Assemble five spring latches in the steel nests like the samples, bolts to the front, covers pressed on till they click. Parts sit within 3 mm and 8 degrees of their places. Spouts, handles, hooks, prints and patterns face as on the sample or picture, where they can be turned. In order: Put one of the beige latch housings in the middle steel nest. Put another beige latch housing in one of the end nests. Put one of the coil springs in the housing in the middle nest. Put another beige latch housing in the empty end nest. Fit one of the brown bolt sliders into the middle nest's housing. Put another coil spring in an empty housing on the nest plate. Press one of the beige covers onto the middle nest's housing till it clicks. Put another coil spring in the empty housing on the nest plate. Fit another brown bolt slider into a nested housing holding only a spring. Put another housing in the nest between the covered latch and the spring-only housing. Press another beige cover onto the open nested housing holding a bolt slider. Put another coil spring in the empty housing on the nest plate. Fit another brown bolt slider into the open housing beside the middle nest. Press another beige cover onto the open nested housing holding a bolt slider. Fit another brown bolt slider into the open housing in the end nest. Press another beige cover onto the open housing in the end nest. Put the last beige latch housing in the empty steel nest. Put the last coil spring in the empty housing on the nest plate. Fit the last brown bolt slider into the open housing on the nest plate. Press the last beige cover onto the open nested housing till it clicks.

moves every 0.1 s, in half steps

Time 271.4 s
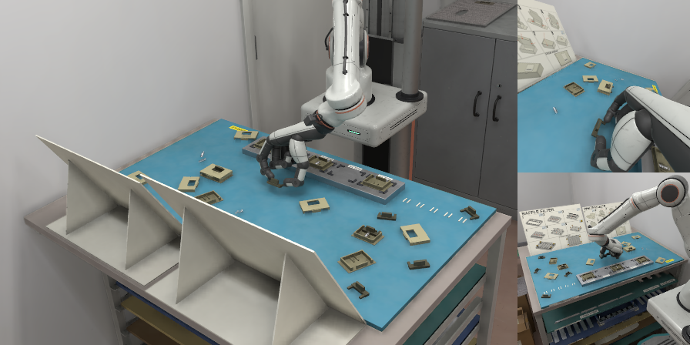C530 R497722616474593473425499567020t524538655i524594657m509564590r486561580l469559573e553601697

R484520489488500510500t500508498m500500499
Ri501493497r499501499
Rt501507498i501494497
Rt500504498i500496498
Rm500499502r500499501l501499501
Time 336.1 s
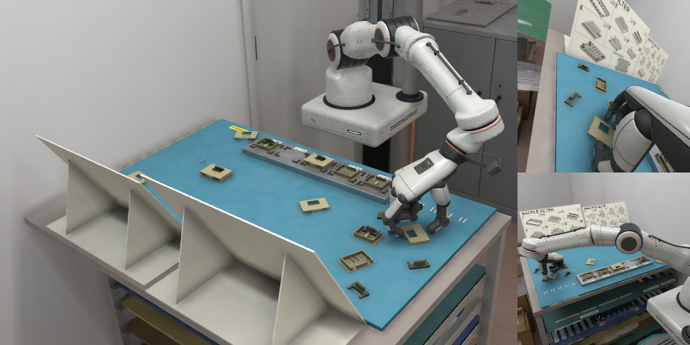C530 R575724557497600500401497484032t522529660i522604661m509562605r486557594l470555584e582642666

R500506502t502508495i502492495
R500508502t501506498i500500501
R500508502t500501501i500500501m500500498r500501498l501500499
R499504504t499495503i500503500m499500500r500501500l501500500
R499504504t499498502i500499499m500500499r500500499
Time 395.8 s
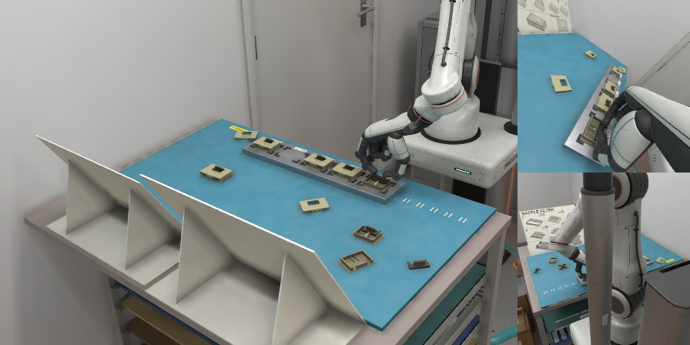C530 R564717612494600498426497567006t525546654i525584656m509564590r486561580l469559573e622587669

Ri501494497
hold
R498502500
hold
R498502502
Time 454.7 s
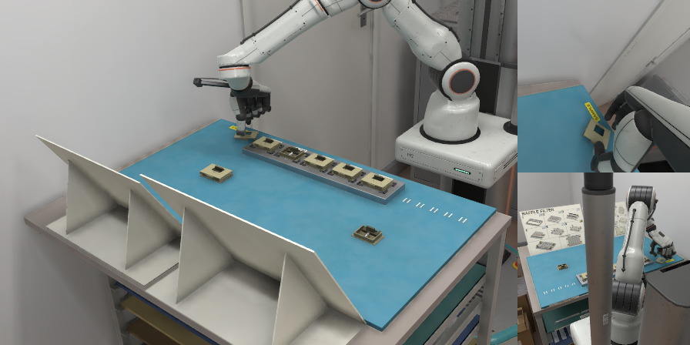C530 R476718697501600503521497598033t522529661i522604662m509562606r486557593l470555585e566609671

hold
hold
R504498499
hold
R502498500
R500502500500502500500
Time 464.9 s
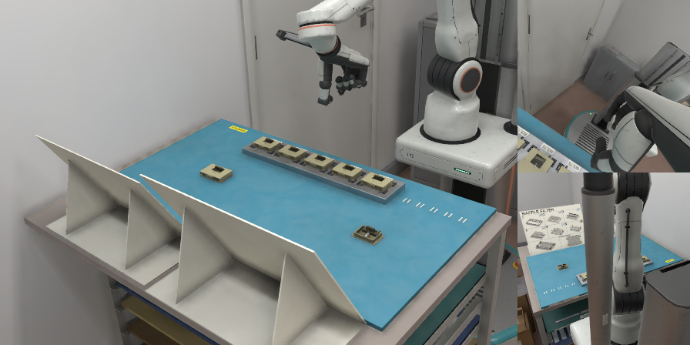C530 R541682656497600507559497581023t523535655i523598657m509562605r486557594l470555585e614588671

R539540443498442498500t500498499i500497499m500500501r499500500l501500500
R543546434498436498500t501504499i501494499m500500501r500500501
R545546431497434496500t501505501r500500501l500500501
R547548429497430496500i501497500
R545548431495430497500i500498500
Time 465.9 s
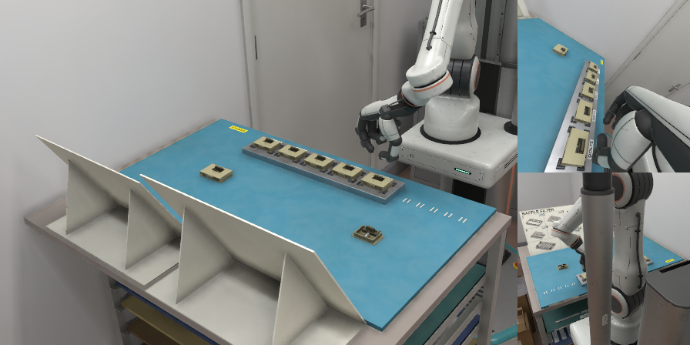C530 R564708620498600502444497583014t524541654i525590656m509562605r486557593l470556584e623587672

R521522468497466496500m500500501
R509510482498482498500
R503502493
hold
R498498502498500500500
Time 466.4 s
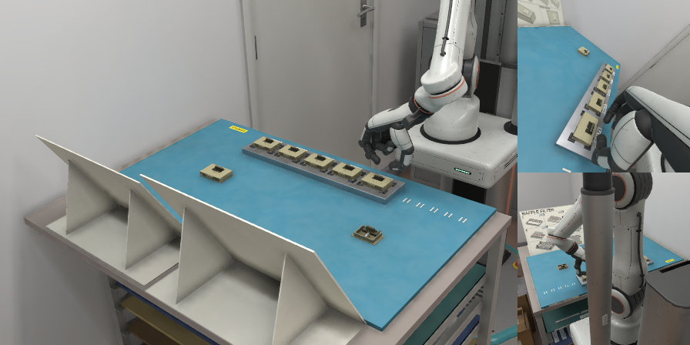C530 R568711615499600502431498572015t524541655i524592657m509562606r486557594l470555585e623587672

hold
hold
R495500497
R489504494
R482512491
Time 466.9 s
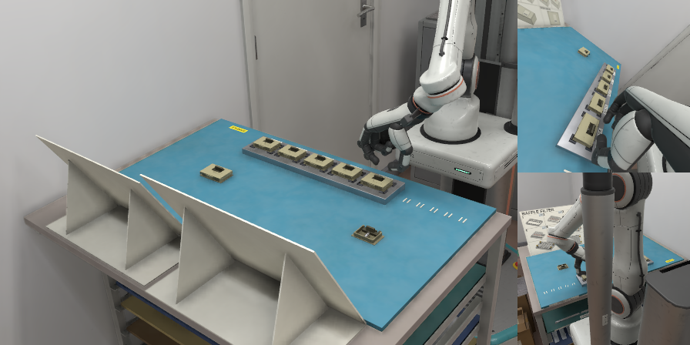C530 R566711614499600501430498572015t524541655i524592657m509562606r486557594l470555585e623587672

R480520487
R484522491
R491520497
R498514500
R500508500
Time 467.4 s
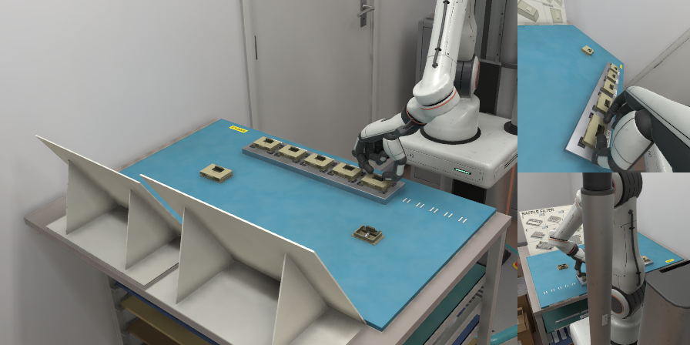C530 R563717612499600501431498572015t524541655i524592657m509562606r486557594l470555585e620588665

hold
R500502502
hold
Rt500506500i501494500
Ri501490500
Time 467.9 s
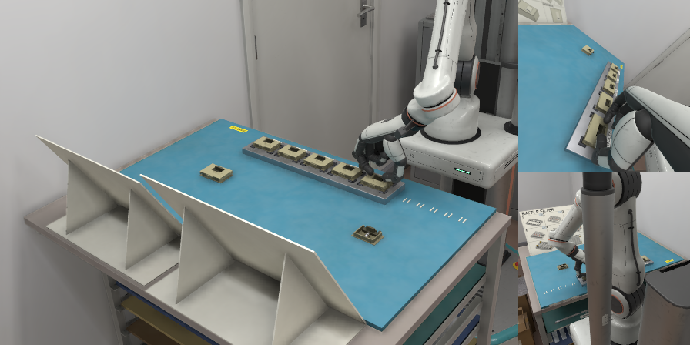C530 R563717612499600501431498572012t524543655i524591657m509562605r486557594l470555585e620588665

Ri500495500
Rt500497500i500495500
Rt500500499i500498499m500500499r500500499l500500499
Rt501502498i501497498m500500496r500500496l501500496
Rm500499495
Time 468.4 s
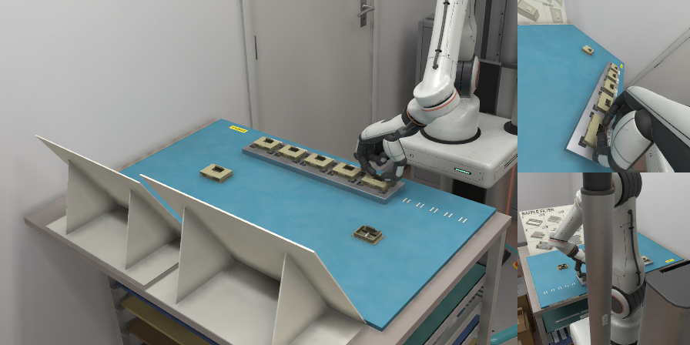C530 R563717612499600501431498572007t524545654i525584656m509562604r486557592l470556583e620588665

Rt501505499i501496499m500500495r500500496l501501496
Rm500500495r500500496l501501496
Rm500500496r500500496
Rm500500496r500501496l500501497
Rt500505498m500500496r500501496l500501497
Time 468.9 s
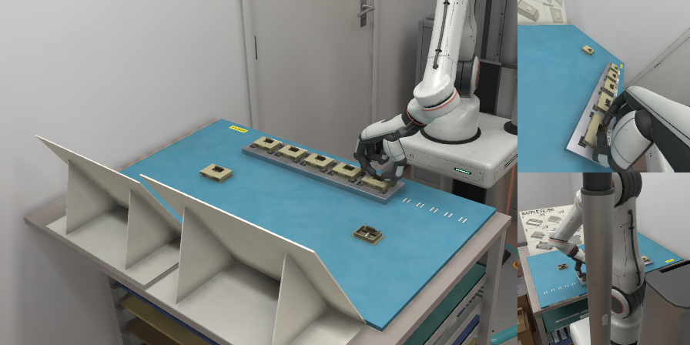C530 R563717612499600501431498572007t525545655i526584657m509562596r486557585l470557577e620588665

Rm500500496r500501496l500501497
R500500502m500501496r499501497l500501497
R503500504
R503500506m500502498r499502498l500501498
hold
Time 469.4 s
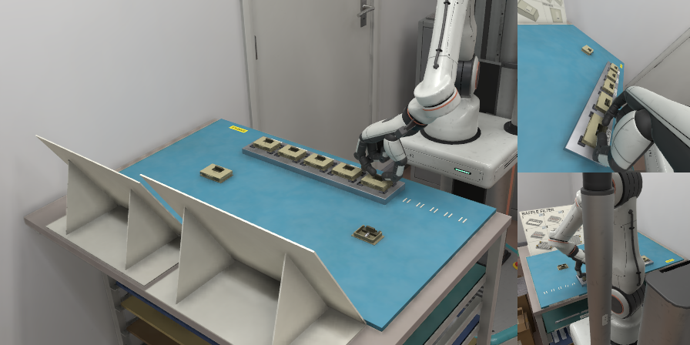C530 R564717612499600501431498572007t524545654i526584657m509563590r486559581l469559573e621588666

hold
Rm500500499r500502499
hold
Rt500503499i500498499r500501500
Rt500501500i500499500m500500501r500499500
R500498500t500499500i500501500
Rt500498500i500502500r500499500
R500496502t500497500i500503500
Rt500495500i499507500m500499505r500498503l500500503
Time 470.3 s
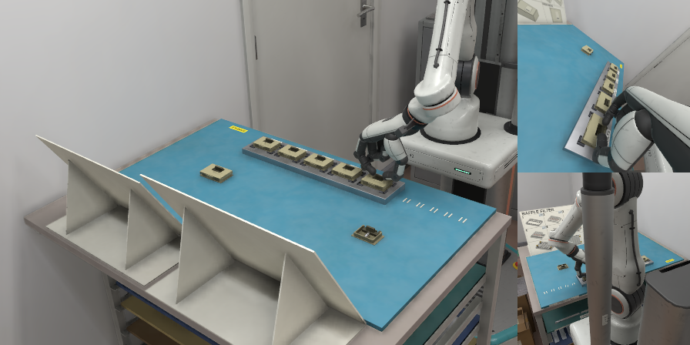C530 R564717612499600501430498572012t524543655i526587657m509564590r486559580l469559572e621588666

R498492502t500498500m500499508r500498509l500498505
R498484502i499503500m500500508l501497508
R499470506500504500500m499500508l501498506
R498456513500512500500m499499507r500500503l500501504
R494436523500524500500m500500503r500500503l500500502
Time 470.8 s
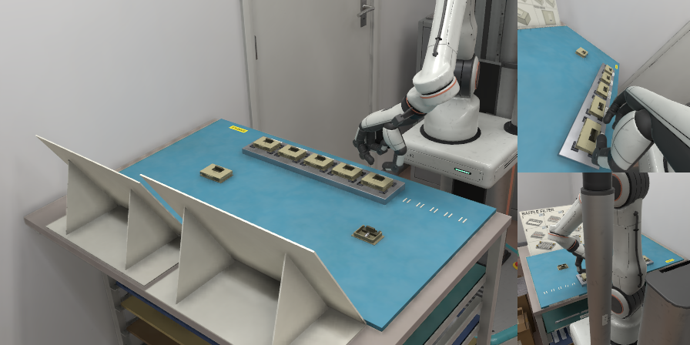C530 R563709614499600501435498576015t524541655i524592657m509562603r486557590l469557581e622587670

R490420538500536498500m500500502r500500503l500500502
R489412544500544498500m500500502r500500503
R491416544502544500500l501500502
R494436534502534500500l501499501
R496464521502520500500l501499501
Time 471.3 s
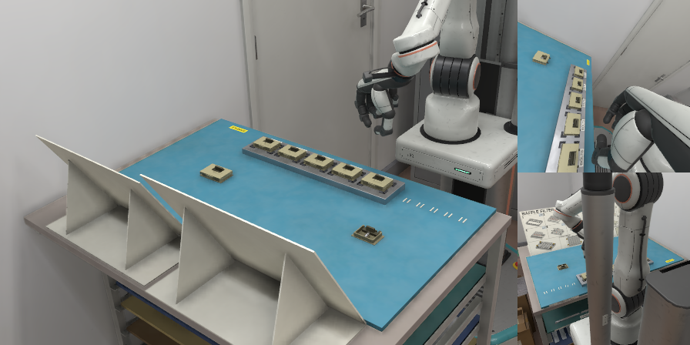C530 R561688624499600500465500594014t524541655i524592657m509562605r486557593l470556584e626587678

R497486509504510499500
R498494502
hold
hold
hold
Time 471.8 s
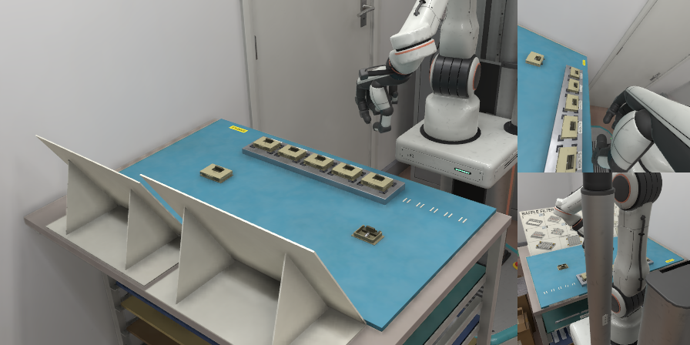C530 R561687625500600502467498594014t524541655i524592657m509562605r486557593l470556584e625587678

hold
hold
hold
hold
hold
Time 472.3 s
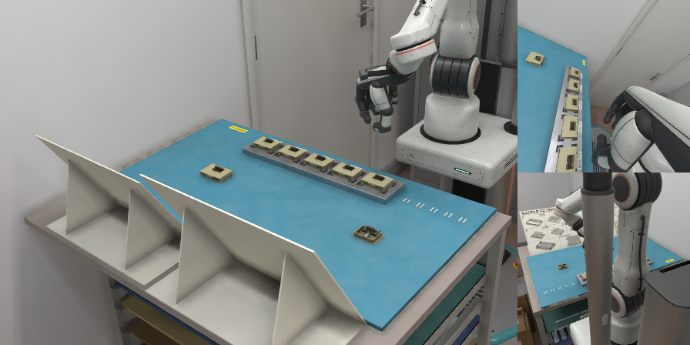C530 R561687625500600502467498594014t524541655i524592657m509562605r486557593l470556584e625587678

done
